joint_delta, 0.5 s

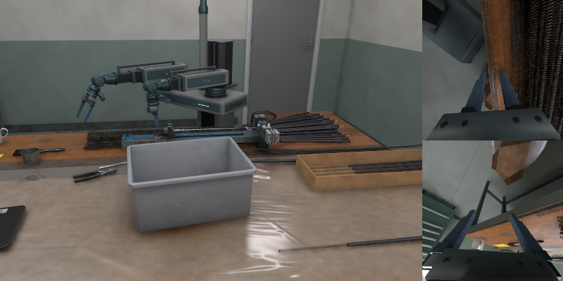R joints 15 41 79 0 -58 -12, 674 -340 800, 51 -13 -85, 10 99 -10, 80. L joints -16 5 31 -1 -96 -29, 445 58 765, -10 4 -99, 71 70 -4, 30. Torso joints 513. Camera 1627 1362 1407, -73 -57 -38, -62 79 0

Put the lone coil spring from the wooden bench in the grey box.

L500500500500500500470
